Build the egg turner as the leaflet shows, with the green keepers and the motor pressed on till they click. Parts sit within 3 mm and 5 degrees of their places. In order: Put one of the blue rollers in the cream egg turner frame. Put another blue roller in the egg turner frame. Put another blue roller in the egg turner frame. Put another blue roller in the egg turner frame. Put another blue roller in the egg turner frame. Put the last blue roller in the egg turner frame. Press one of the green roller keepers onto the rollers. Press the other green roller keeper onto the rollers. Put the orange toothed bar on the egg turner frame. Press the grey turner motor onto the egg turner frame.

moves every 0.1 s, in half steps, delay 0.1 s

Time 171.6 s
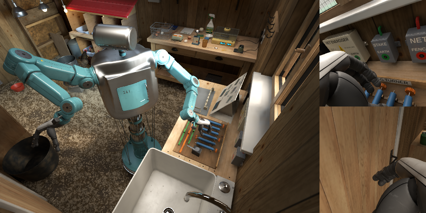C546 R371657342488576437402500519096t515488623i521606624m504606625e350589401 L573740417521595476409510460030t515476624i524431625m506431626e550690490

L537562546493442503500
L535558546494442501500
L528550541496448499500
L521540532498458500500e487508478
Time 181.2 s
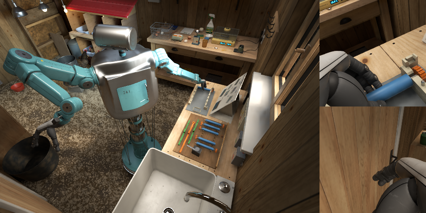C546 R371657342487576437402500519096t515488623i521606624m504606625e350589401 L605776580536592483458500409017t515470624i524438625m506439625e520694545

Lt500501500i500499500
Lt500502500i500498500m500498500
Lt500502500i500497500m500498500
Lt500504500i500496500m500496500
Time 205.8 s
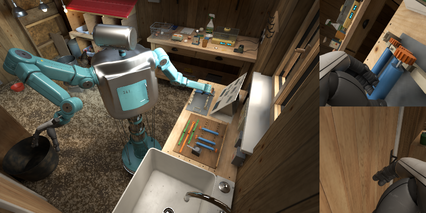C546 R371657342487576437402500519096t515488623i521606624m504606625e350588401 L596770558480594527461517410017t515469624i524438625m507437625e526703524

L498508500
L496506501
L496506501
L500510500
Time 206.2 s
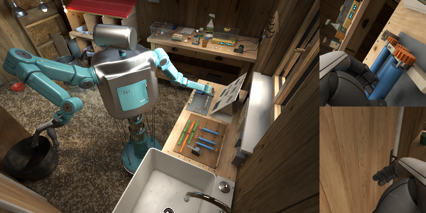C546 R371657342487576437402500519096t515488623i521606624m504606625e350588401 L596771558480594527461518410017t515469624i524438625m507437625e527703524

L502514498501500504500
L502516498505502509500
L502516498505500509500
L504514501503500507500
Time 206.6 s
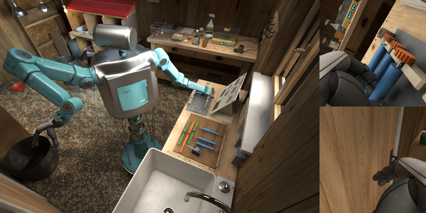C546 R371657342487576437402500519096t515488623i521606624m504606625e350588401 L596774558477593529460518410017t516469624i524438625m507437625e530702522

L502508500
hold
hold
L500502500
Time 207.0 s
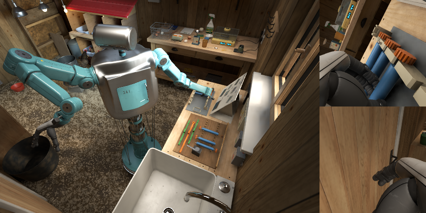C546 R371657342488576437402500519096t515488623i521606624m504606625e350588401 L596776558474592530459518411017t516469624i524438625m507437625e533701520

hold
Lt500494498i499503499m500502499
Lt500501500i500501500m500501500
Li500499500m500499500
Lt500501500i500498500m500498500
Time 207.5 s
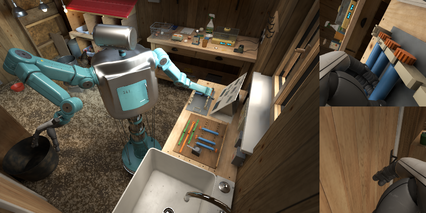C546 R371657342488576437402500519096t515488623i521606624m504606625e350588401 L596776558474592530459518410018t515471624i524437625m507437625e533701520

Lt500502500i500497500m500497500
Lt500503500i500497500m500497500
Lt500505500i500495500m500496500
hold
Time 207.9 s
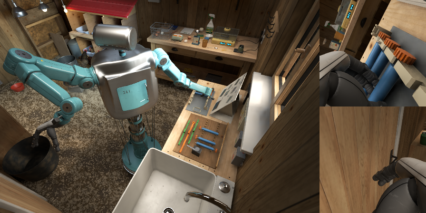C546 R371657342487576437402500519096t515488623i521606624m504606625e350588401 L596776558474592530459518410024t515473625i524434625m507434625e533701520

Lt500502500
Lm500499500
hold
hold
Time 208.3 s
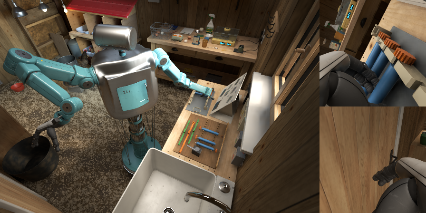C546 R371657342487576437402500519096t515488623i521606624m504606625e350588401 L596776558474592530459518410030t515476625i524431625m507431625e533701520

hold
hold
hold
L500480498498502500500
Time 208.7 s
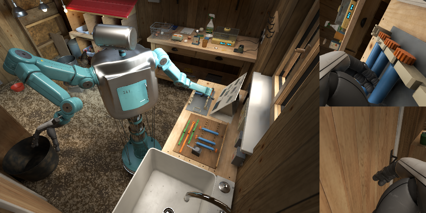C546 R371657342487576437402500519096t515488623i521606624m504606625e350588401 L596776558474592530459518410030t515476625i524431625m507431625e533701520

L503460496496508499500
L504450490488522498500
L507452481478536499500e440504560
L510456473474546498500e442496562
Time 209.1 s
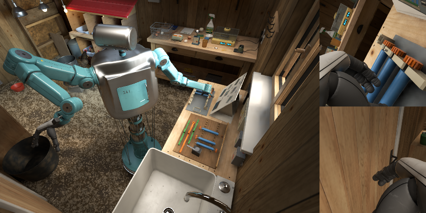C546 R371657342487576437402500519096t515488623i521606624m504606625e350588401 L597768556478594527450513415030t515476625i524431625m507431625e526703525

L513462470474552498500
L513468468476554498500
L513472466478554497500
L512476463481554495500
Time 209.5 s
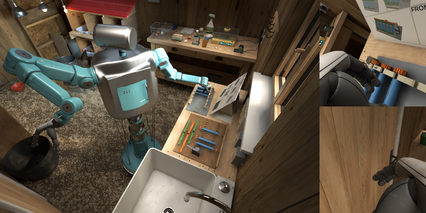C546 R371657342487576437402500519096t515488623i521606624m504606625e350588401 L600760549488598516421500438030t515476625i524431625m507431625e515701537

L512478463483554495500
L510480463485556494500
L508482463485556492500
L506486460487556492500
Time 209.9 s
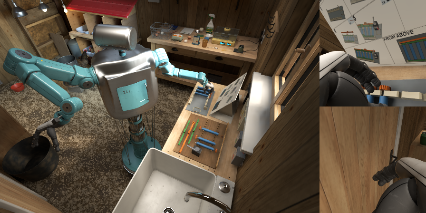C546 R371657342487576437402500519096t515488623i521606624m504606625e350588401 L603756541497600507403499475030t515476625i524431625m507431625e510697546

L506488458489556492500
L505490454491556491500
L503492454494556489500
L499496451496556489500e531444535
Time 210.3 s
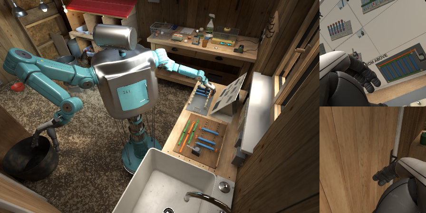C546 R371657342487576437402500519096t515488623i521606624m504606625e350588401 L604753531505600500401505516030t515476625i524431625m507431625e510689554

L496500449498556490500e533452525
L493502442500556488500e531470511
L492504436502556486500e530480501
L488506431504556486500e530492492
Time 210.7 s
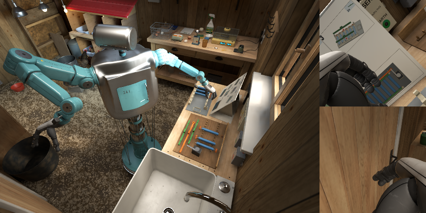C546 R371657342487576437402500519096t515488623i521606624m504606625e350589401 L604753519513599496417513554030t515476625i524431625m507431625e516680559

L485510425506556487500
L481512414508558487500
L476514407508558487500
L473514401508556489500
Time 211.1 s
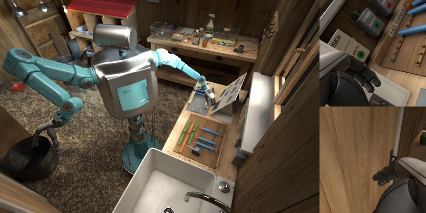C546 R371657342487576437402500519096t515488623i521606624m504606625e350588401 L601755503521598494448516584030t515476625i524431625m507431625e522681556

L472516394508556489500
L473516389508558489500
L475514389506558489500
L476514391504556488500
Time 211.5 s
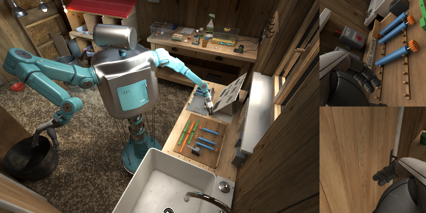C546 R371657342487576437402500519096t515488623i521606624m504606625e350588401 L595759480526596490488513598030t515476625i524431625m507431625e529686548

L478516393504556488500
L481522402504554490500
L485526415504550490500
L488526435503538492500
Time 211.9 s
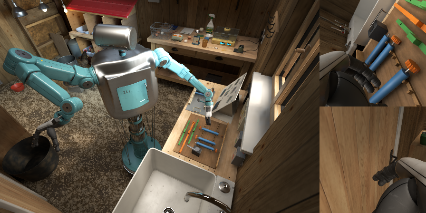C546 R371657342487576437402500519096t515488623i521606624m504606625e350588401 L591763458528594482528509595030t515476625i524431625m507431625e537691533

L490520458503524494500
L495512481502512498500
L499504496500504500500
hold
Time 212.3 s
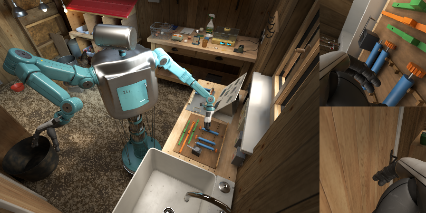C546 R371657342487576437402500519096t515488623i521606624m504606625e350588401 L590766450528594480544506590030t515476625i524431625m507431625e541694523

hold
L503514496
L505526493
L507532491
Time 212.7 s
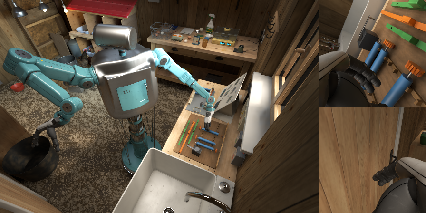C546 R371657342488576437402500519096t515488623i521606624m504606625e350588401 L590768449528594479543507590030t515476625i524431625m507431625e541695522

L511532492
L509532493
L507526493
L503514496
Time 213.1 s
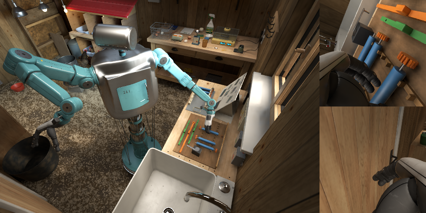C546 R371657342487576437402500519096t515488623i521606624m504606625e350588401 L592775448528594479543507590030t515476625i524431625m507431625e541697514

L502504498
hold
Lt500494500i500505500m500505500
hold
Lt500494500i500505500m500505500
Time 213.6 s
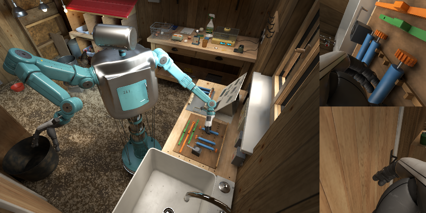C546 R371657342487576437402500519096t515488623i521606624m504606625e350588401 L592776447528594479543507590028t515475625i524431625m507432625e541698512

Lt500495500i500505500m500505500
Lt500500499i500505500m500505500
Li500503500m500500499
Lt500494498i499502499m499502498
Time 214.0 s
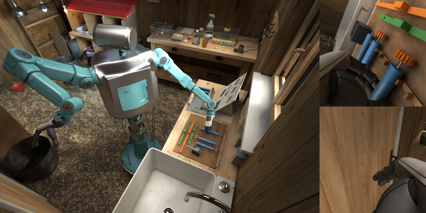C546 R371657342487576437402500519096t515488623i521606624m504606625e350588401 L592776447528594479543507590019t515471625i524437626m507437626e541698512

Lt501488498i499502499m499503498
Lt501485497i499504498m499506498
Lt501487497i499505498
Li499506498
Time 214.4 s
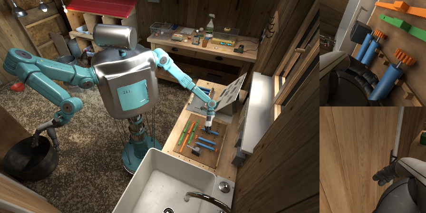C546 R371657342487576437402500519096t515488623i521606624m504606625e350588401 L592776448528594479543507590017t515469624i524437626m506437625e541698512

Lt501489497
Lm500506498
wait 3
L500478502
L501456506499494504500
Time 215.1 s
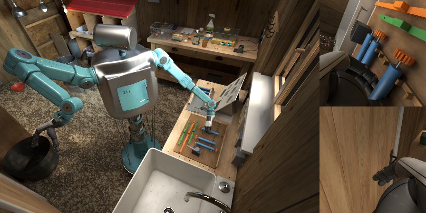C546 R371657342487576437402500519096t515488623i521606624m504606625e350588401 L592776447528594479543507590017t515469624i524437625m506437625e541698512

L505438523496480514500
L504430539494464523500e502468577
L505430547496454528500
L505436549498450528500
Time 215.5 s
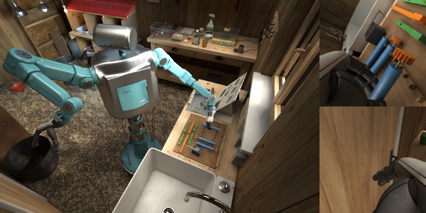C546 R371657342487576437402500519096t515488623i521606624m504606625e350588401 L593764452522596481529512595017t515469624i524437625m506437625e541693524

L505444549500448526500
L503448547503446523500
L501450547505444521500
L501454545505444519500
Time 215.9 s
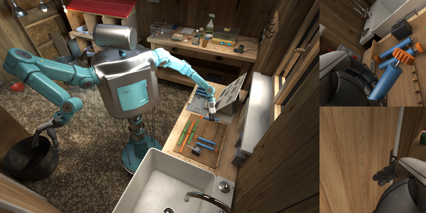C546 R371657342488576437402500519096t515488623i521606624m504606625e350588401 L593752463511599487490514598016t515469624i524437625m506437625e540683540

L500458542506444515500e485466544
L500462540506444513500e468492536
L500466540507442509500e453516527
L502468543509440505500e449532514
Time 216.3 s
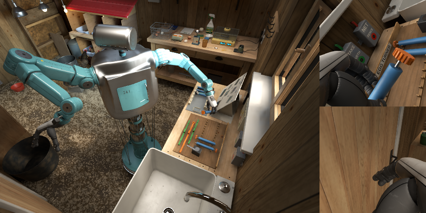C546 R371657342487576437402500519096t515488623i521606624m504606625e350589401 L593743472503600494451507587016t515469624i524437625m506437625e537676550

L502474543508440503500
L502478541506440499500
L500482540507440497500
L500486542507442495500
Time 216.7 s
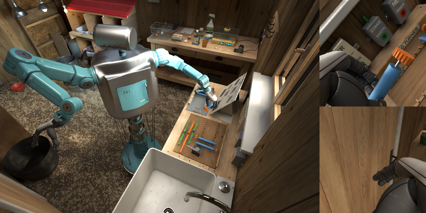C546 R371657342487576437402500519096t515488623i521606624m504606625e350589401 L593737481502600500418502558016t515469624i524437625m506437625e526683552

L498494542505442491500
L497500544504442488500
L497506548502442488500
L496512552502444488500
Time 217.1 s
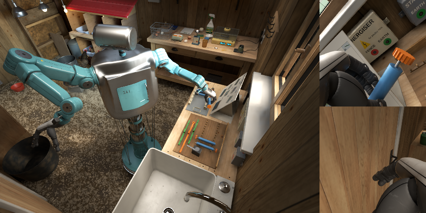C546 R371657342487576437402500519096t515488623i521606624m504606625e350589401 L592735491507600505402506518016t515469624i524437625m506437625e516693548

L497520556500444488500e456534473
L499528561498444488500e458530473
L497536570498444488500e458530471
L498544579497442491500e462528468
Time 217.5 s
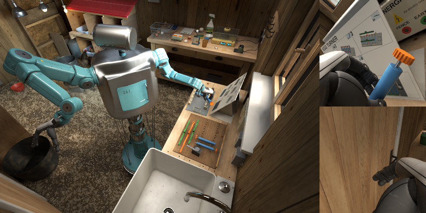C546 R371657342487576437402500519096t515488623i521606624m504606625e350588401 L592739503513599508404514477016t515469624i524437625m506437625e507700542

L499554587497442495500e475524468
L500560593498442502500e491518468
L501566597503444509500e511516469
L503566598506446513500e533512469
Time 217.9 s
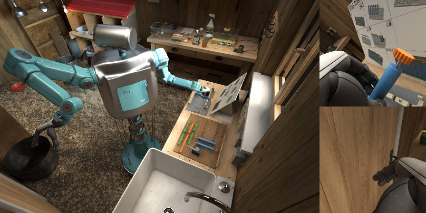C546 R371657342488576437402500519096t515488623i521606624m504606625e350589401 L591750521511599511423516438016t515469624i524437625m506437625e501706535

L507564588511448518500e554508468
L507558576517454521500
L508544556517466519500
L506530537514476516500
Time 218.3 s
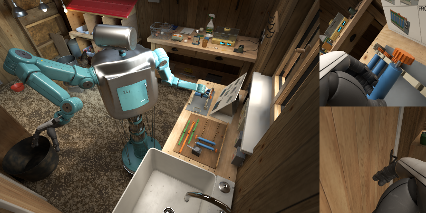C546 R371657342488576437402500519096t515488623i521606624m504606625e350589401 L591764540493598520449514415016t515469624i524437625m506437625e511707528

L505518523510484512500
L502510512509490507500
L501506506
L502502502502498500500
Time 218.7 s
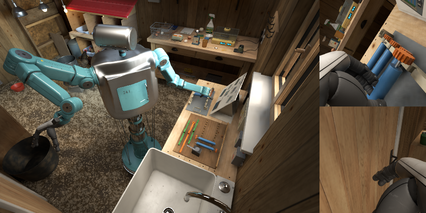C546 R371657342488576437402500519096t515488623i521606624m504606625e350589401 L591769546481595526460517410016t515469624i524437625m506437625e520706524

hold
hold
Lt500489497
hold
L498500500
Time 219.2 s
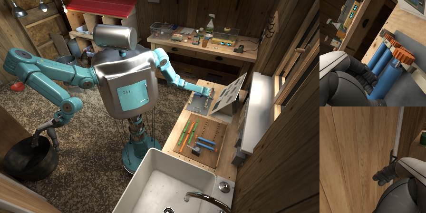C546 R371657342487576437402500519096t515488623i521606624m504606625e350589401 L591769547481595527461517410016t515469624i524437625m506437625e521706523

hold
hold
hold
L500504498
L500508498502500502500
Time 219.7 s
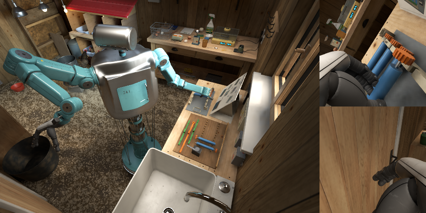C546 R371657342487576437402500519096t515488623i521606624m504606625e350589401 L591769547481595526461517410016t515469624i524437625m506437625e521706523

L500510498
L500508498
L498508502
L498506502
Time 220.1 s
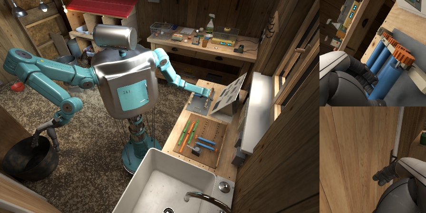C546 R371657342487576437402500519096t515488623i521606624m504606625e350589401 L591771546480594527461518410016t515469624i524437625m506437625e522706522

L498506502
L500508500500500502500
L502514498501500504500
L502518498503500509500
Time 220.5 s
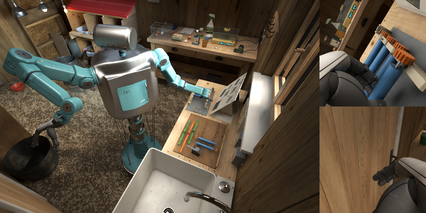C546 R371657342487576437402500519096t515488623i521606624m504606625e350589401 L591772547479594527460517410016t515469624i524437625m506437625e522706522

L502516498505500509500
L502514498503502507500
hold
hold
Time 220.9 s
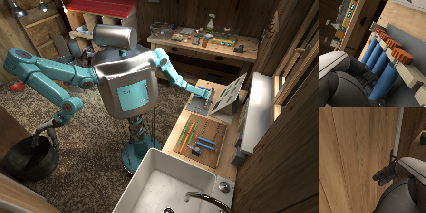C546 R371657342487576437402500519096t515488623i521606624m504606625e350589401 L591776547474592530459517410016t514469624i524437625m506437625e526706519

L500500500500500500500
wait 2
Lt500492498i499505499m500505499
Lt500497499i500502499m500502499
Lt500501500i500499500m500499500
Lt500501500i500499500m500499500
Lt500502500i500498500m500498500
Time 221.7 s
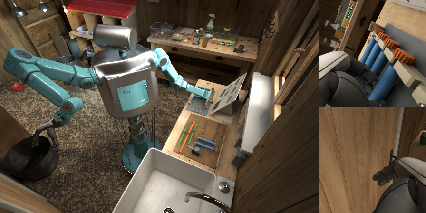C546 R371657342487576437402500519096t515488623i521606624m504606625e350589401 L591776547474592530459517410019t514470624i524436625m506436625e526705519

Lt500502500i500497500m500497500
Lt500505500i500495500m500495500
Li500496500m500496500
Lm500498500
hold
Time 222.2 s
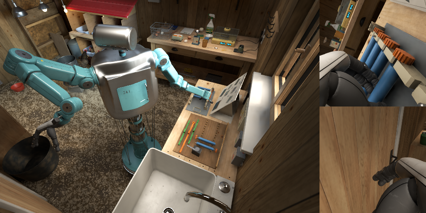C546 R371657342487576437402500519096t515488623i521606624m504606625e350589401 L591776547474592530459517411028t514474624i524431625m506431626e526705519

Lt501501500
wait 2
L500480498
L499460494497504495500
L497454477488516488500
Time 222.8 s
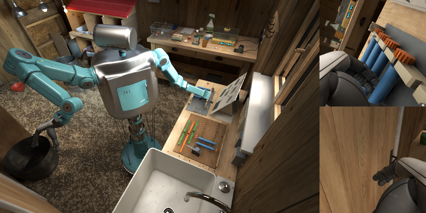C546 R371657342487576437402500519096t515488623i521606624m504606625e350589401 L591775546474592530459517411030t515476624i524431625m506431626e526706519

L494456459479530481500
L495456441477540476500
L497460429477546476500
L500464421481548479500e440494537
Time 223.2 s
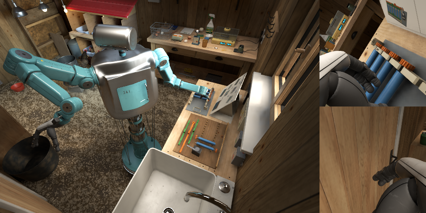C546 R371657342487576437402500519096t515488623i521606624m504606625e350589401 L591765538491597521444513418030t515476624i524431625m506431626e511708527

L503466417487550480500
L505468416491554482500
L505472414494556487500
L507474412498556490500
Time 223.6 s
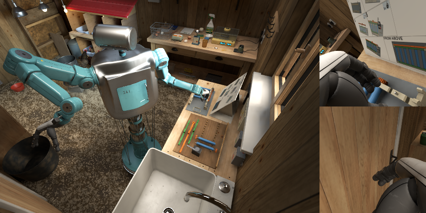C546 R371657342487576437402500519096t515488623i521606624m504606625e350589401 L592758520512599511420516443030t515476624i524431625m506431626e501706534

L510476410501556494500e520480529
L511478413504556499500
L513480415508556501500
L512482419510556504500
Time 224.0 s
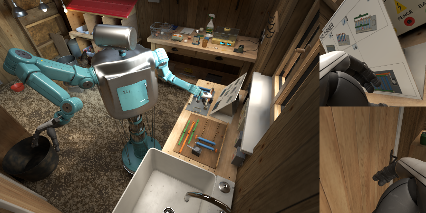C546 R371657342487576437402500519096t515488623i521606624m504606625e350589401 L595752501519598505404520480030t515476624i524431625m506431626e504703539

L510484421509556507500
L510488425509556509500e580458516
L509492427508554511500e588452509
L509496431508554511500
